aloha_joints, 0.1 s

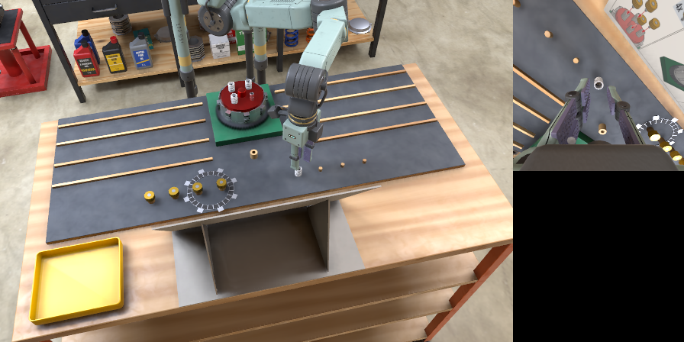R joints -55 104 82 85 76 99 103, 773 106 76, 0 0 -100, 71 -70 0, 27. Torso joints 563. Base. Camera 1438 -110 926, -60 10 -79, 20 98 -3
[-0.956, 1.824, 1.430, 1.476, 1.330, 1.731, 1.796, 0.23, 0.563, 0.000, 0.000, 0.000]

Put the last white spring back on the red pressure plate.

[-0.959, 1.805, 1.446, 1.490, 1.346, 1.711, 1.790, 0.23, 0.563, 0.000, 0.000, 0.000]
